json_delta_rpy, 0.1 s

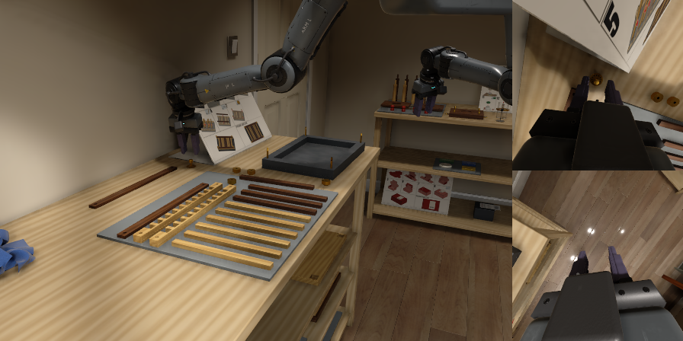R 408 -378 144, 29 -20 -94, -10 -98 18, 40. L 544 464 60, 21 -17 -96, -62 -78 1, 32. Base. Camera -812 862 469, 86 -40 -32, -42 -91 0

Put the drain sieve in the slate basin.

{"left": {"position": {"x": -0.3, "y": -0.2, "z": -9.4}, "rotation": {"roll": 0.2, "pitch": -0.1, "yaw": 0.0}}}
